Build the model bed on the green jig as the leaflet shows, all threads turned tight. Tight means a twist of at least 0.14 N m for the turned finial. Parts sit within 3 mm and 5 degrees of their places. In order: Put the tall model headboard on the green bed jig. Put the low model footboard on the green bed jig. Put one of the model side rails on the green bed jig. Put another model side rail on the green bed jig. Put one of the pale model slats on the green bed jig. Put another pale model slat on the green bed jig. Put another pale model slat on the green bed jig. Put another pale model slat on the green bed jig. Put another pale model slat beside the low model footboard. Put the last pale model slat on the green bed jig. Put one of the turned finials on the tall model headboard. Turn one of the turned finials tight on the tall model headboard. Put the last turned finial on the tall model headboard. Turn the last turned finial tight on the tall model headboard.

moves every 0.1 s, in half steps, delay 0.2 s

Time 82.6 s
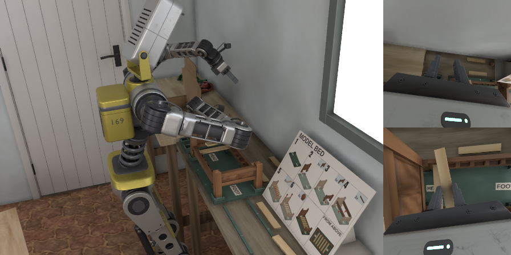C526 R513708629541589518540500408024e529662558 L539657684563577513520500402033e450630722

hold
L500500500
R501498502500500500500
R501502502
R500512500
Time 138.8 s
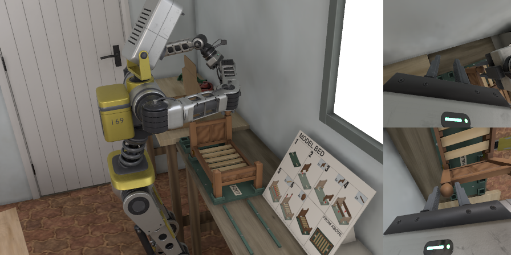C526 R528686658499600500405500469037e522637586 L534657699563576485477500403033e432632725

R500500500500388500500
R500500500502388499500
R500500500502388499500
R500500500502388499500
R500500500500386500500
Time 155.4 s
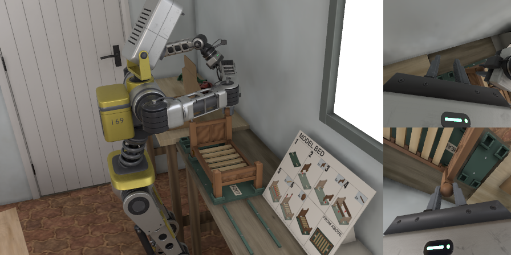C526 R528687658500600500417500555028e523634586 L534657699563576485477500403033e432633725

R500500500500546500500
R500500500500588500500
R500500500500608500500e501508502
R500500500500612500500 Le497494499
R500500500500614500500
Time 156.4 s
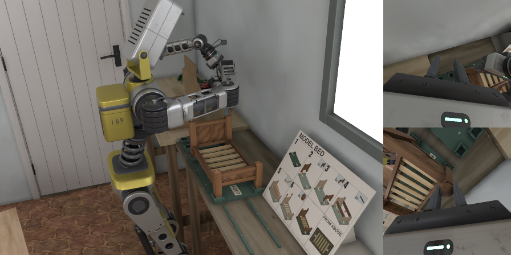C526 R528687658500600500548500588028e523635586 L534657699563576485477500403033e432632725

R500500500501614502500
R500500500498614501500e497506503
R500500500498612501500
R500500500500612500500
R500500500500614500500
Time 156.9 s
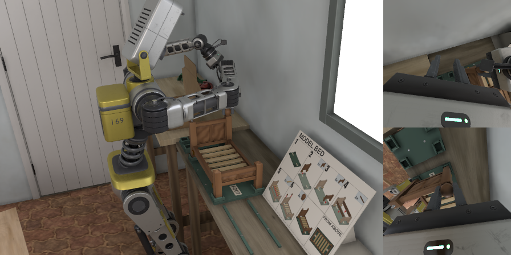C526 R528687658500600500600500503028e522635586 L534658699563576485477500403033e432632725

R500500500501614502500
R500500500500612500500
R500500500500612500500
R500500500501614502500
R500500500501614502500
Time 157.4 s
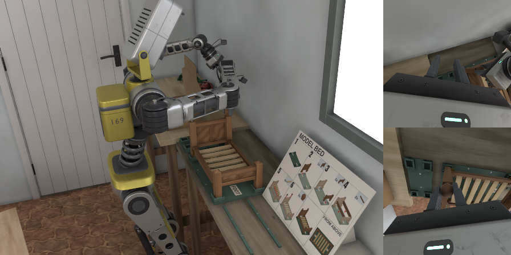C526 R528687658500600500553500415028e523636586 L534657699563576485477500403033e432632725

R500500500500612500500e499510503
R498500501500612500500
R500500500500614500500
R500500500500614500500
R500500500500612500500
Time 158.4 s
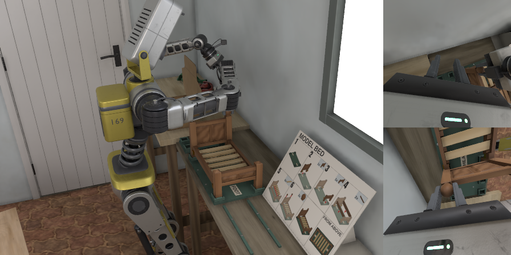C526 R528687658500600500403500474028e522638586 L534657699563576485477500403033e432632725

R500500500500498500510
R500500500500500500509
R500500500500500500500
hold
R500500500500492500500
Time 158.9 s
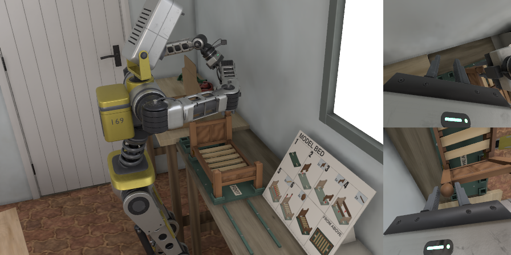C526 R528687658500600500403500475037e522638586 L534657699563576485477500403033e432632725

R500500500500454500500
R500500500500412500500
R500500500500392500500
R500500500500388500500
R500500500500386500500
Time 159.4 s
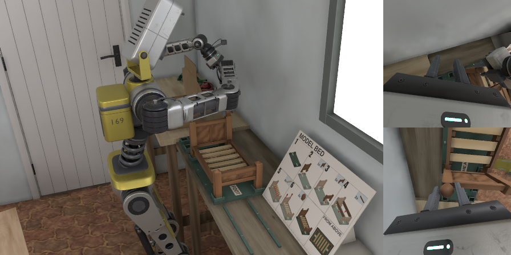C526 R528687658500600500423500436037e522637586 L534657699563576485477500403033e432632725

R500500500500386500500
R500500500500388500500
R500500500500388500500
R500500500501388502500
R500500500501386502500
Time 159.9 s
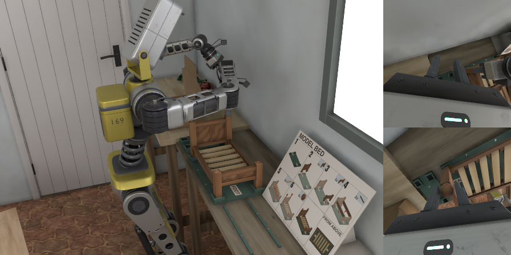C526 R528687658500600500516500401037e522636586 L534657699563576485477500403033e432632725

R500500500502386499500
R500498500502388499500
R500500500500388500500
R501500502500388500500
R501500502500388500500
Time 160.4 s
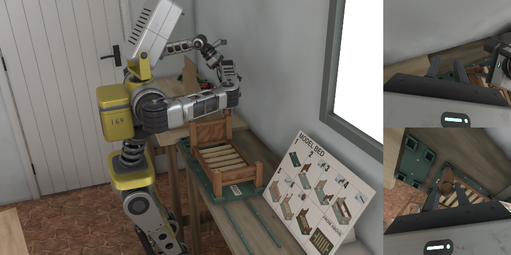C526 R528687658500600500594500465037e523635586 L534657699563576485477500403033e432632725

R500500500502386499500
R500500500502386499500
R500500500500388500500
R500500500500388500500
R500500500500388500500
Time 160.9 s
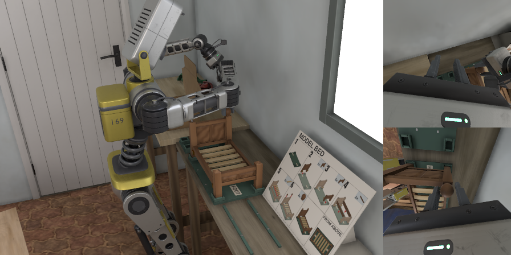C526 R528687658500600500577500564037e523635586 L534657699563576485477500403033e432632725

R500500500500388500500
R500500500500386500500
R500500500500386500500
R500500500500388500497
R500500500500388500500
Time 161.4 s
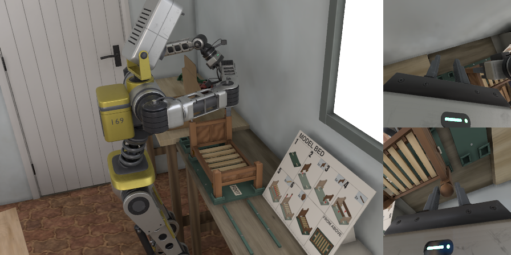C526 R528687658500600500483500599037e522634586 L534657699563576485477500403033e432632725

R500500500500394500500
R500500500500434500500
R500500500500476500500
hold
R500500500500500500488
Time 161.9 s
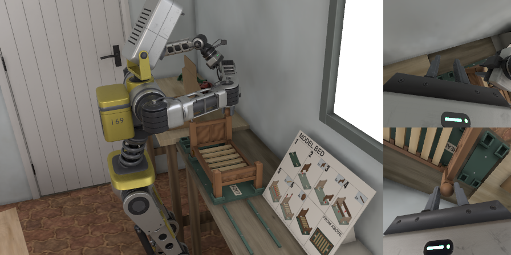C526 R528687658500600500417500556034e522634586 L534657699563576485477500403033e432632725

hold
hold
hold
R500500500500508500493
R500500500500546500500
R500500500500586500500e502508499
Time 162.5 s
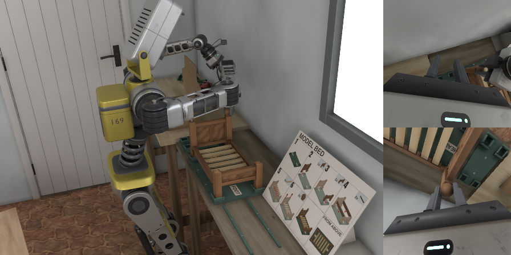C526 R528687658500600500417500555028e522634586 L534657699563576485477500403033e432632725

R500500500500606500500
R500500500500610500500
R500500500500610500500
R500500500500612500500
R500500500500612500500
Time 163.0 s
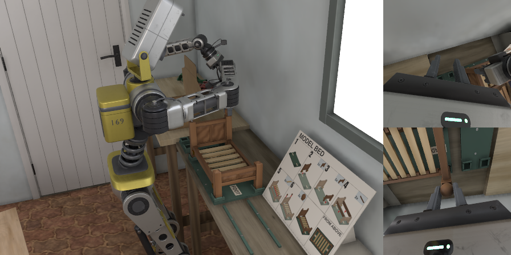C526 R528687658500600500475500597028e522635586 L534658699563576485477500403033e432633725

R500500500500610500500
R500500500498610501500
R500500500498610501500
R500500500500612500500
R500500500501612502500
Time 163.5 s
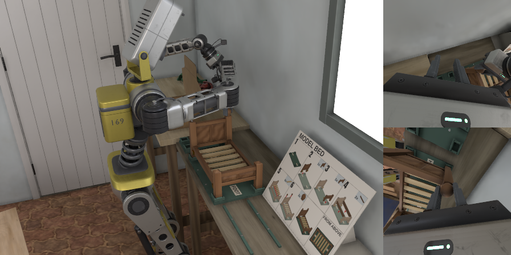C526 R528687658500600500570500571028e522635586 L534657699563576485477500403033e432633725

R500500500501610502500e500510500 Le500498500
R500500500501610502500
R500500500501610502500
R500500500499612503500
R498500501499612503500
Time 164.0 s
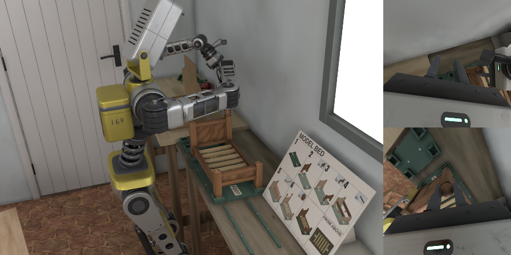C526 R528687658500600500597500477028e523636586 L534657699563576485477500403033e432632725

R498500501500610500500
R500500500500610500500
R500500500500610500500
R500500500500612500500
R500500500500612500500
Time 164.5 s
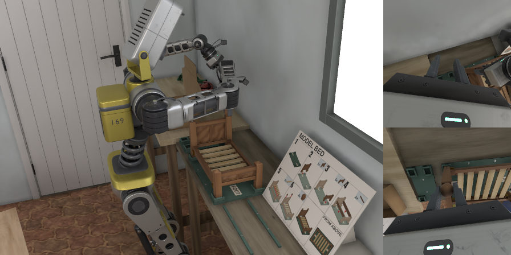C526 R528687658500600500531500405028e522636586 L534658699563576485477500403033e432632725

R500500500500612500500
R500500500500612500500
R502500499500614500500e499512503
R502500499500606500500
R500500500500570500500
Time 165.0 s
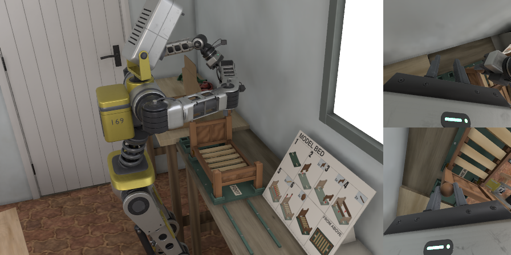C526 R528687658500600500436500424029e522637586 L534657699563576485477500403033e432632725

hold
hold
R500500500500502500504
hold
hold
R500500500500500500510
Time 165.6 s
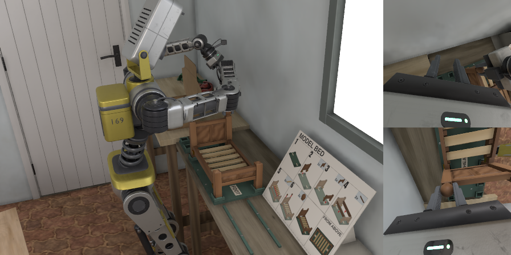C526 R528687658500600500406500465028e522638586 L534658699563576485477500403033e432632725

R500500500500500500509
hold
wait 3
R500500500500454500500
R500500500500408500497
R500500500500390500500
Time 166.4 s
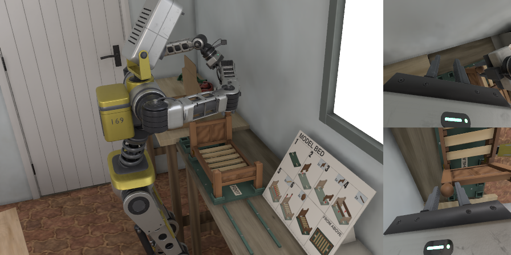C526 R528687658500600500406500465037e522638586 L534657699563576485477500403033e432632725

R500500500500396500500
R500500500500434500500
R500500500500476500500
R500500500500496500500
R500500500500500500487
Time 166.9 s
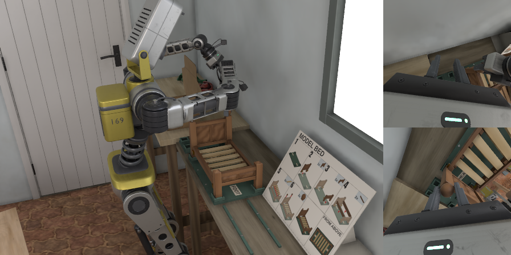C526 R528687658500600500462500408034e522637586 L534657699563576485477500403033e432632725

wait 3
R500500500500500500493
hold
hold
R500500500500520500500
R500500500500540500500
R500500500500500500500
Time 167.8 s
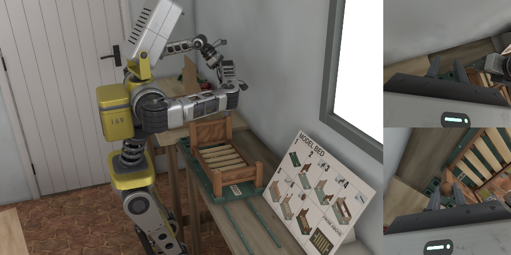C526 R528687658500600500464500407028e522637586 L534657699563576485477500403033e432632725

hold
hold
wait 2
R500500500500502500500
R500500500500522500500
R500500500500544500500
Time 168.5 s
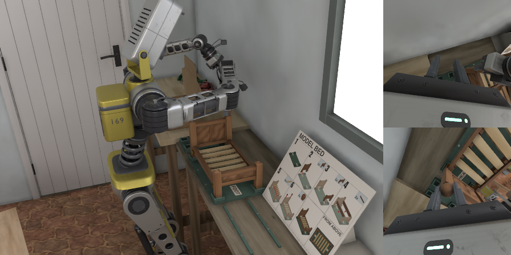C526 R528687658500600500459500409028e522637586 L534657699563576485477500403033e432632725

R500500500500556500500
R500500500500556500500
R500500500500550500500
R500500500500542500500
R500500500500526500500
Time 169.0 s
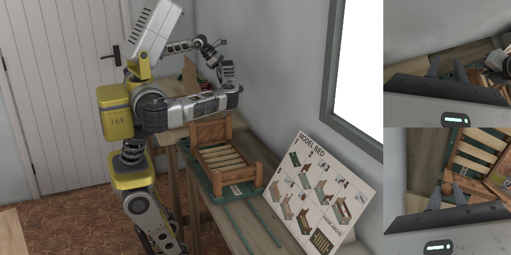C526 R528687658500600500430500429028e522637586 L534657699563576485477500403033e432632725

hold
hold
R500500500500504500514
hold
hold
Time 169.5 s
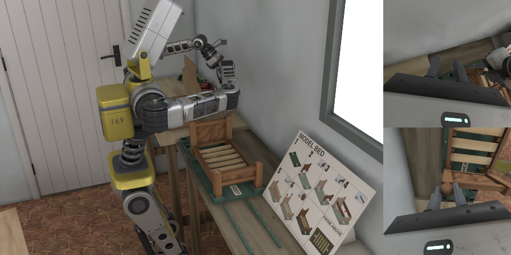C526 R528687658500600500418500443028e522637586 L534657699563576485477500403033e432632725

hold
hold
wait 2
R500496500
R500476500
R501456497500498500500
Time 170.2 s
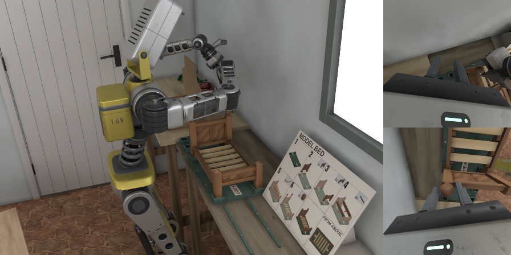C526 R528687658500600500417500444042e522637586 L534657699563576485477500403033e432632725

R503454490498494501500
R504462477498488501500
R510474449500472500500
R517486420500456500500
R521494401500444500500
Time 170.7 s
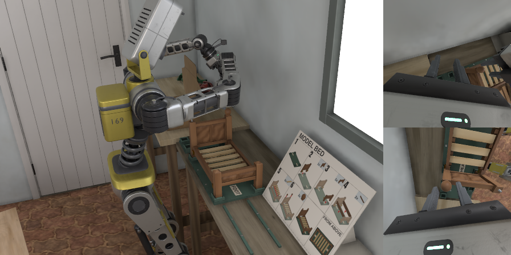C526 R528677655500600500421500438042e524633585 L534658699563576485477500403033e432632725

R520498395500440500500
R522502394499438503500
R522506394499436503500
R524510393498434501500
R524512393500434500500
